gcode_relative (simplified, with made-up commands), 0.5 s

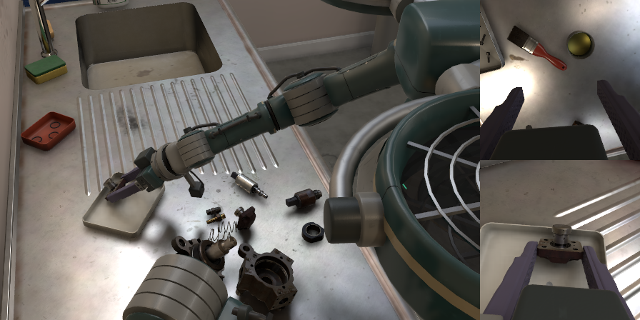R 580 -297 34, 72 -26 -64, -34 -94 0, 48. L 396 301 258, 0 0 -100, 0 -100 0, 80. Camera 356 523 814, -2 -75 -66, -100 3 -1

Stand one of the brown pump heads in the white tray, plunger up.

T1 G91 G1 X-7.9 Y3.2 Z-6.7 A-0.1 B0.0 C-0.2 S46.0
